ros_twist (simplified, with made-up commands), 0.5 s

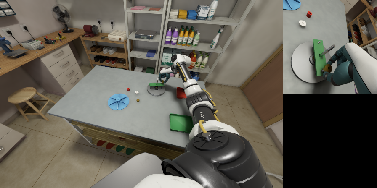R 515 -555 937, -1 0 -100, 90 43 0, 8, tips 15 31 124, 15 63 125, 7 45 62, -10 43 56, -22 41 51. Base. Head -33 45. Camera 74 -50 1460, 57 -38 -73, -54 -84 1

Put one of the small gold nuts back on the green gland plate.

twist: {linear: {x: -0.001, y: -0.001, z: -0.022}, angular: {x: 0.00, y: 0.00, z: 0.00}}
gripper: {position: 0.000}
thumb: {thumb_x: 0.000, thumb_y: 0.000, thumb_z: 0.000}
index: {index_x: 0.000, index_y: 0.000, index_z: 0.000}
middle: {middle_x: 0.000, middle_y: 0.000, middle_z: 0.000}
ring: {ring_x: 0.000, ring_y: 0.000, ring_z: 0.000}
little: {little_x: 0.000, little_y: 0.000, little_z: 0.000}
cmd_vel: {linear: {x: 0.000, y: 0.000}, angular: {z: 0.000}}
head: {pan: 0.00, tilt: 0.00}
